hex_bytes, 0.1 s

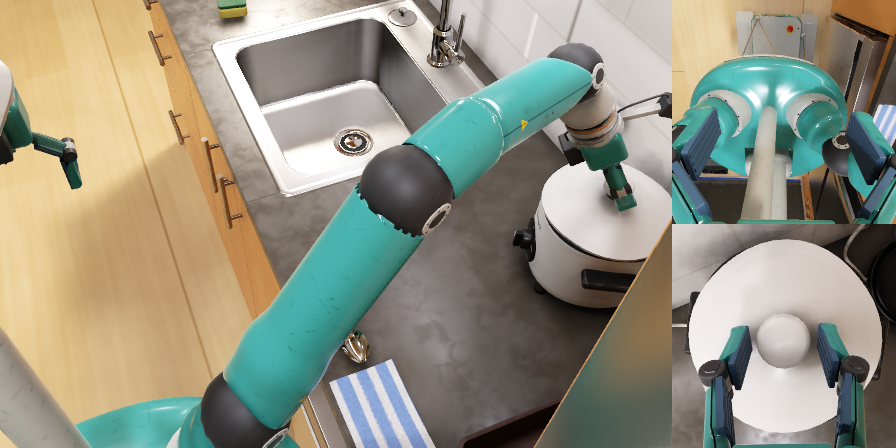R 401 709 652, 52 86 2, 3 0 -100, 54. L -347 562 501, 0 100 0, 93 0 38, 96. Camera 906, 0 77 63, 100 0 0

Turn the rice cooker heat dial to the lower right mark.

7ED7FC7BE80080080070E800800800800800800000
